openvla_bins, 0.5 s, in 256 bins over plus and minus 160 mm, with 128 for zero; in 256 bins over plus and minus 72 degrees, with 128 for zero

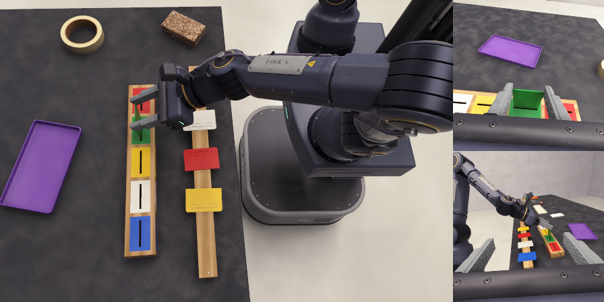R -81 -425 757, -2 95 -32, -100 -3 -3, 110. L -181 -77 734, -87 25 42, -9 -92 37, 49. Camera 764, 6 -39 -92

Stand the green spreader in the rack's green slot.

128 128 128 128 128 128 255 128 130 133 127 127 128 99
